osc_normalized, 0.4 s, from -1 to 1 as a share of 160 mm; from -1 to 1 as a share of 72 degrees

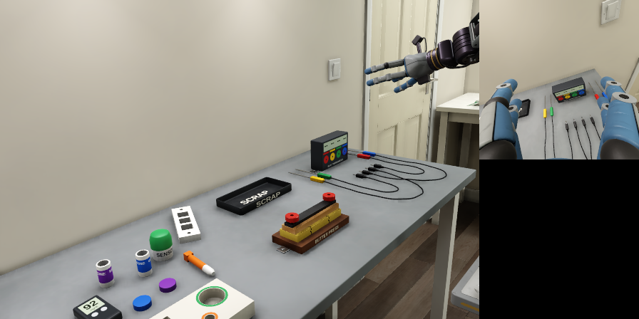R 768 -207 316, 92 0 -39, -12 -95 -28, 126, tips 18 -74 147, 18 74 147, -18 74 147, -18 -74 147. Base. Camera 188 955 483, 70 -64 -30, -69 -72 -7

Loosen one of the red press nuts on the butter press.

[0.000, 0.000, 0.000, 0.000, 0.000, 0.000, -1.00, 0.000, 0.000, 0.000, 0.000, 0.000, 0.000, 0.000, 0.000, 0.000, 0.000, 0.000, 0.000, 0.000, 0.721, 0.001]
